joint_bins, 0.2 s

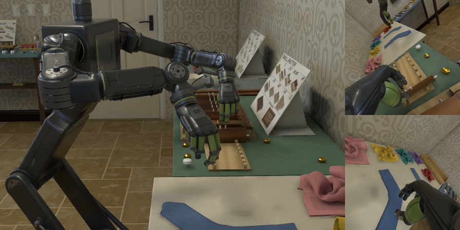R joints 74 64 -75 100 -133 83 -103, 537 -399 155, 0 0 -100, 77 -64 0, 32, tips 15 24 124, 24 70 125, 6 70 125, -10 40 67, -21 39 59. L joints 64 41 -69 89 91 -62 -36, 508 118 90, -1 1 -100, -25 97 1, 16, tips 15 -31 124, 24 -62 125, 6 -62 125, -10 -40 66, -21 -39 60. Torso joints 436. Base. Camera 737 -1396 588, -26 92 -30, 96 27 -2

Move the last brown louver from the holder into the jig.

128 128 128 128 128 128 128 85 128 128 128 128 128 128 128 128 128 128 128 128 128 128 128 125 128 128 129 125 132 129 43 128 128 128 128 128 128 128 128 128 128 128 128 128 128 128 128 128 128 128
